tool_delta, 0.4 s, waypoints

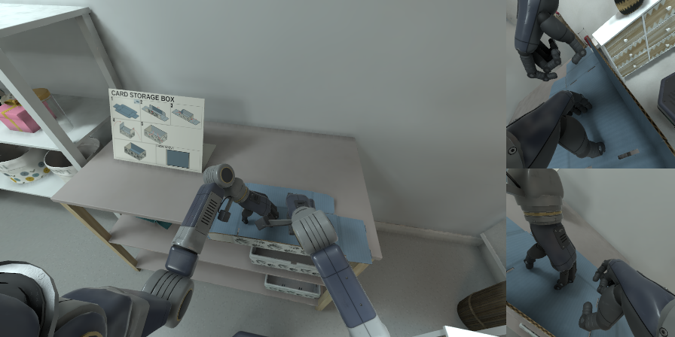R 113 570 346, 1 99 15, 6 -15 99, 27, tips 16 18 106, 16 77 108, 6 44 74, -10 40 66, -22 39 59. L 17 646 376, 0 100 1, -100 0 8, 69, tips 15 -6 125, 21 -91 125, 4 -90 125, -13 -92 121, -28 -94 107. Base. Camera 1463, 0 72 70, 100 0 0

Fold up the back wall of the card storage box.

R469584520538499474501t501499500i500500500m500500499r500500500l501501499 L502502511498489501504t500503500i501500500m500498501r500500500l500500500 B500500500
